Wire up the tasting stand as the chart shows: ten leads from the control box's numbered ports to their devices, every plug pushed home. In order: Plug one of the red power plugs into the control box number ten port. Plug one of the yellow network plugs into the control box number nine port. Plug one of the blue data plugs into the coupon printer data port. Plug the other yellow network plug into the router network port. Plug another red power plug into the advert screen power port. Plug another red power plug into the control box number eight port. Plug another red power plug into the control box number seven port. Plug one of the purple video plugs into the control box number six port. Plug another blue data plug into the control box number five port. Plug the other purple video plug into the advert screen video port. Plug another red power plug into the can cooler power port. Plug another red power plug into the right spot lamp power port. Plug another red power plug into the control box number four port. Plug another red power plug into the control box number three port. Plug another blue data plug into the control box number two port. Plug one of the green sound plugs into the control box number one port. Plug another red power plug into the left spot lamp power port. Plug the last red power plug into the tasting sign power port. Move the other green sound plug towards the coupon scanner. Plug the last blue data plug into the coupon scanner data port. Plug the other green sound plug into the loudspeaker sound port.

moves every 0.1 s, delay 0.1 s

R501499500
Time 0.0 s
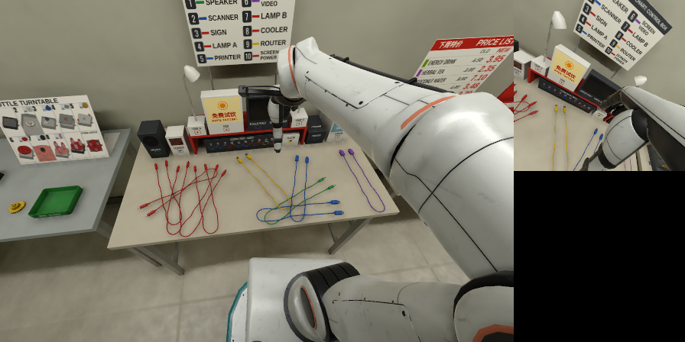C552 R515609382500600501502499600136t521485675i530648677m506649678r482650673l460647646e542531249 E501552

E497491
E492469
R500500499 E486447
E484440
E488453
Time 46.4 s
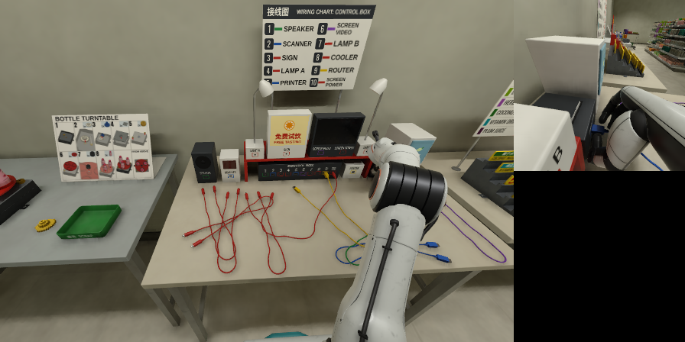C537 R650645443506585552600499491013t524542655i524592657m509562604r485558591l469556582e567563321 E497537

R500499499r500499502
Rl501499501
hold
R500495496
R500489491500501501500
R501486486500498501500
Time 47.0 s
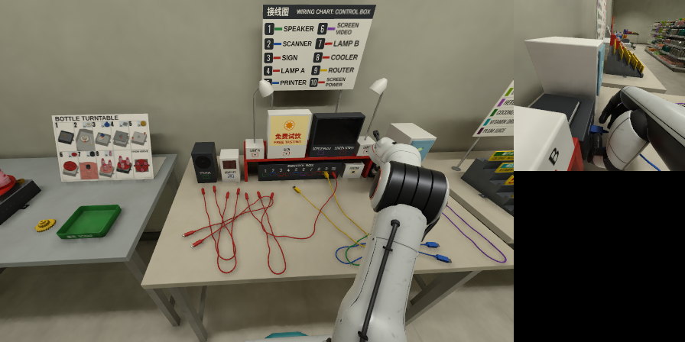C537 R650643442506585552600499490013t524542655i524591657m508562605r486557594l470555584e567562321 E497537

R502487481501494500500
R503488478501491500500
R502488477501490501500
R497485476501492501500
R488481474
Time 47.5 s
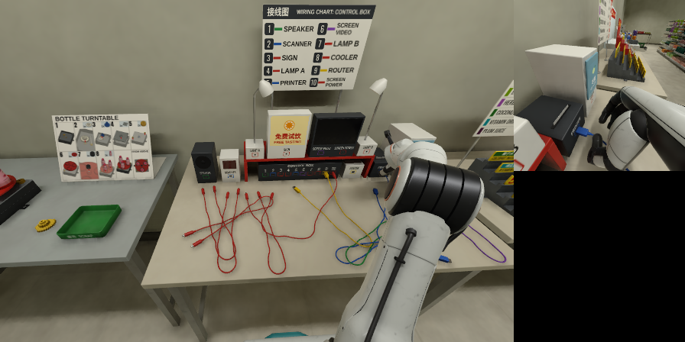C537 R650637431498585553600500503013t524542655i524591657m508562605r486557594l470555584e566554311 E497537

R474482472
R459491470498499500500
R448499471497498501500
R444502474497497501500
R442503479498495501500
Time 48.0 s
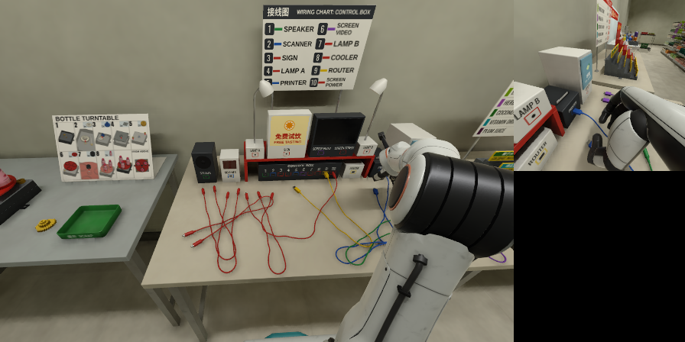C537 R631632417497585552600500507013t524542655i524591657m508562605r486557594l470555584e555543296 E497537

R440502484499494500500
R440502488499493500500
R438502492499492500500
R438502494500491500500
R439502494501491501500
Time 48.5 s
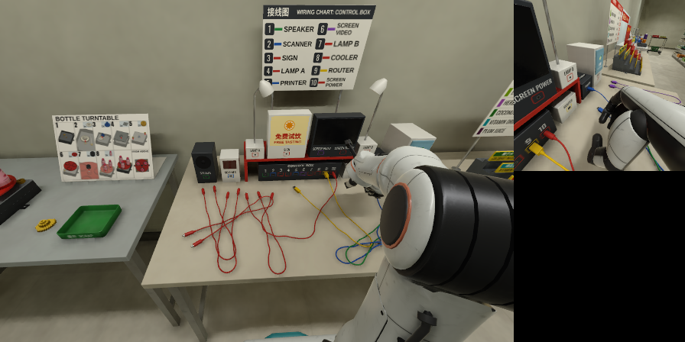C537 R599633409493585551598498518013t524542655i524591657m508562605r486557594l470555584e543536281 E497537

R440503496501490501500
R440504500501489501500
R440506505501489501500
R441508510501489501500
R444513515500489501500
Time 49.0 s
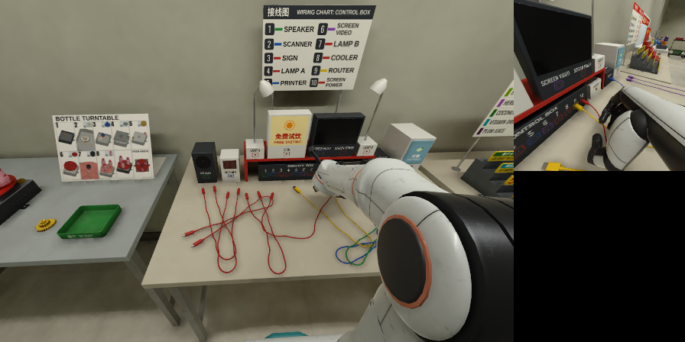C537 R567635410484584552594496535013t524542655i524591657m508562605r486557594l470555584e537535272 E497537

R446518519500489502500
R457523519499492502500
R476528515497495501500
R490523510
R497511505499499501500
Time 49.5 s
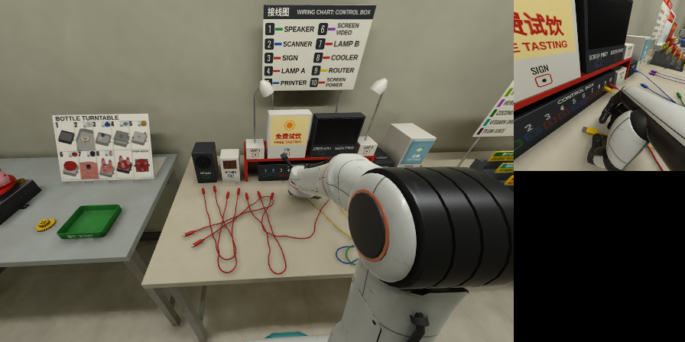C537 R545647418477586546588498548013t524542655i524591657m508562605r486557594l470555584e536536283 E497537

hold
hold
hold
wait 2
R501501500
hold
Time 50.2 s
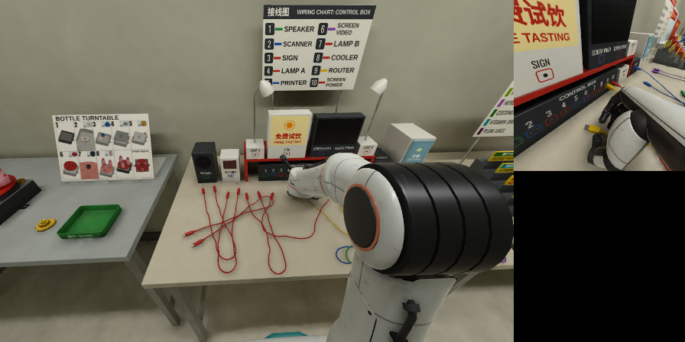C537 R545648419476585546588499548013t524542655i524591657m508562605r486557594l470555584e536537286 E497537

hold
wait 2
R501500501500499500500
R502501502
R502502503500499500500
R502501503500498500500
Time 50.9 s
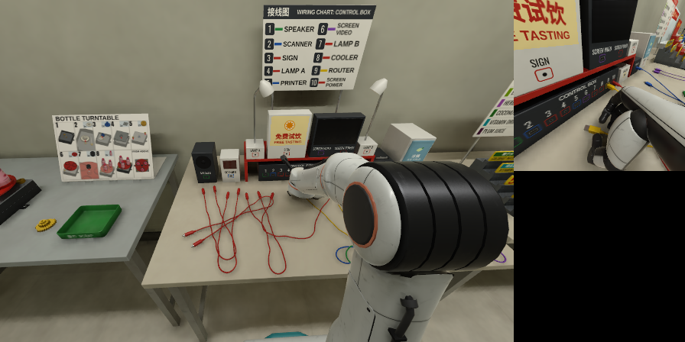C537 R545649419476586546587499549013t524542655i524591657m508562605r486557594l470555584e536537287 E497537

R503501502
R503501502501499500500
R501502501
R501503500
R501504500500500500500
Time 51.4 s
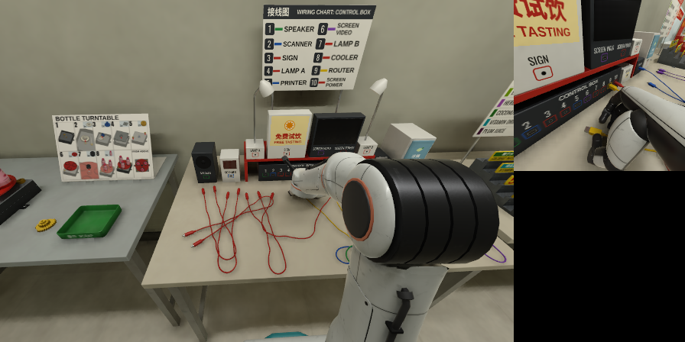C537 R546650421474585545586499551013t524542655i524591657m508562605r486557594l470555584e536538289 E497537

R501504499
R500503499
R500503499
R500503499
R501503499
